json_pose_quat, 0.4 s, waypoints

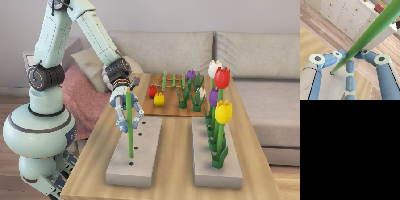R 396 -387 194, 26 -88 -40, -96 -28 -1, 17, tips 0 -17 147, 14 9 146, -13 8 146. Base. Camera 533 -1145 665, -8 89 -45, 100 8 -1
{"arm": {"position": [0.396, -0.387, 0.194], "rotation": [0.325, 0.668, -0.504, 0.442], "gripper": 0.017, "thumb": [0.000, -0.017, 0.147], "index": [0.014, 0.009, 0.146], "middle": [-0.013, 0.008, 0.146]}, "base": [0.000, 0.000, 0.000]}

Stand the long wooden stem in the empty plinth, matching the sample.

{"arm": {"position": [0.395, -0.391, 0.175], "gripper": 0.002, "thumb": [0.000, -0.012, 0.145], "index": [0.013, 0.005, 0.145], "middle": [-0.013, 0.005, 0.146]}}
